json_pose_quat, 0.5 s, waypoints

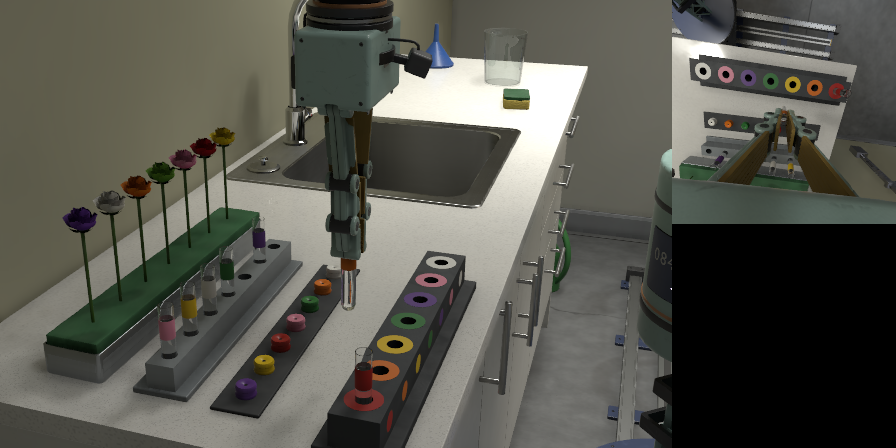R 839 213 175, -1 -1 -100, 65 76 -1, 9. Base. Camera 1194 1057 562, -35 -86 -38, -93 37 0
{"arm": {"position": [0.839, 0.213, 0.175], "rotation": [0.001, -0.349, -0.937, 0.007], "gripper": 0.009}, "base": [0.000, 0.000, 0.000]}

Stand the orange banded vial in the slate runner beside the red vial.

{"arm": {"position": [0.840, 0.308, 0.160], "rotation": [0.001, -0.350, -0.937, 0.002], "gripper": 0.000}}
